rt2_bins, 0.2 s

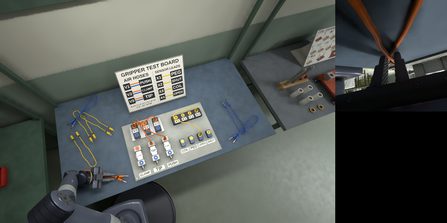R 329 19 18, -20 -70 -69, 96 -27 -1, 14. Base. Camera 210 -249 1086, 35 -16 -92, -34 -94 3

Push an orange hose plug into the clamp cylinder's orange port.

0 126 121 128 129 127 128 215 128 128 128
